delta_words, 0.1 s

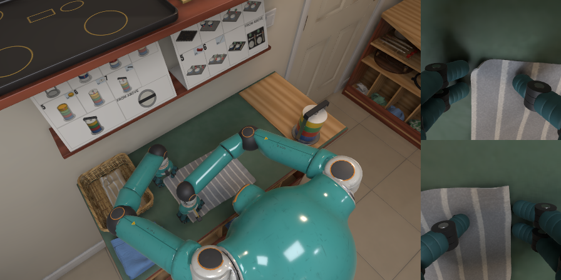R -108 1131 387, 0 100 0, -81 0 -59, 40, tips 0 -29 145, 12 28 147, -12 28 146. L -230 1131 550, -1 100 1, 80 0 60, 40, tips 0 29 145, 12 -28 147, -12 -28 147. Base. Camera 1148, -2 83 56, 100 3 0

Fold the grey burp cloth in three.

R down 2 tipaway 0 open 1t500500500i500500500m500500500 L right 1 down 2 near 2 tipaway 0 close 1t500499501i500499500m500500500 B500500500
